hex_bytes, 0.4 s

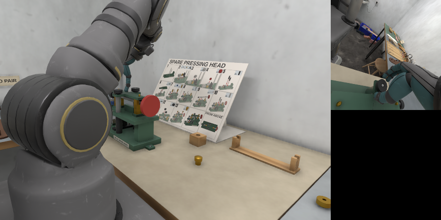R -153 123 727, 0 100 0, -99 0 -17, 39, tips 13 13 104, 18 65 106, 4 65 105. Base. Camera 1117, 1 25 97, 100 -3 0

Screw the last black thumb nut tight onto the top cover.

800800800800800800E487FE874801800788803800771801800800800
